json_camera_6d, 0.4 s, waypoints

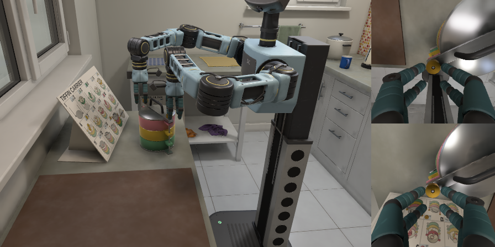R -192 -107 1254, -2 90 44, 16 43 -89, 26, tips 19 -21 131, 19 22 131, -19 20 131, -19 -20 131. L -44 -38 1120, -3 90 44, -16 -44 89, 26, tips 19 21 131, 19 -21 131, -19 -21 131, -19 21 131. Base. Camera 636, 2 -90 -44
{"right": {"position": [-0.192, -0.107, 1.254], "rotation": [0.988, -0.046, 0.150, 0.155, 0.434, -0.887], "gripper": 0.026, "thumb": [0.019, -0.021, 0.131], "index": [0.019, 0.022, 0.131], "middle": [-0.019, 0.020, 0.131], "ring": [-0.019, -0.020, 0.131]}, "left": {"position": [-0.044, -0.038, 1.120], "rotation": [-0.987, 0.045, -0.154, -0.158, -0.436, 0.886], "gripper": 0.026, "thumb": [0.019, 0.021, 0.131], "index": [0.019, -0.021, 0.131], "middle": [-0.019, -0.021, 0.131], "ring": [-0.019, 0.021, 0.131]}, "base": [0.000, 0.000, 0.000]}

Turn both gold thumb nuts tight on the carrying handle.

{"right": {"position": [-0.190, -0.111, 1.262], "rotation": [0.926, 0.189, -0.328, -0.377, 0.398, -0.836], "gripper": 0.008, "thumb": [0.019, -0.019, 0.131], "index": [0.019, 0.016, 0.130], "middle": [-0.019, 0.014, 0.130], "ring": [-0.019, -0.015, 0.130]}, "left": {"position": [-0.046, -0.033, 1.112], "rotation": [-0.925, -0.189, 0.331, 0.380, -0.397, 0.835], "gripper": 0.007, "thumb": [0.019, 0.015, 0.130], "index": [0.019, -0.012, 0.129], "middle": [-0.019, -0.012, 0.129], "ring": [-0.019, 0.012, 0.129]}, "base": [0.000, 0.000, 0.000]}
